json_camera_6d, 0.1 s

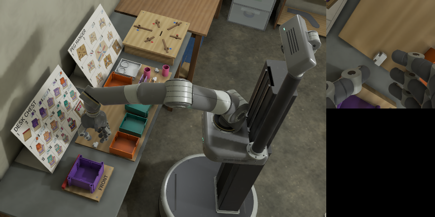R -319 128 1824, -9 63 77, 95 -19 26, 31, tips 0 -29 175, 30 25 178, 0 25 178, -30 25 178. Base. Camera 1608, 9 -63 -77
{"arm": {"position": [-0.319, 0.128, 1.824], "rotation": [-0.309, -0.753, 0.582, 0.947, -0.188, 0.259], "gripper": 0.031, "thumb": [0.000, -0.029, 0.175], "index": [0.030, 0.025, 0.178], "middle": [0.000, 0.025, 0.178], "ring": [-0.030, 0.025, 0.178]}, "base": [0.000, 0.000, 0.000]}

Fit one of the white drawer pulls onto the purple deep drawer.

{"arm": {"position": [-0.320, 0.129, 1.825], "rotation": [-0.190, -0.769, 0.610, 0.978, -0.095, 0.186], "gripper": 0.031, "thumb": [0.000, -0.028, 0.175], "index": [0.030, 0.026, 0.178], "middle": [0.000, 0.025, 0.177], "ring": [-0.030, 0.026, 0.178]}, "base": [0.000, 0.000, 0.000]}
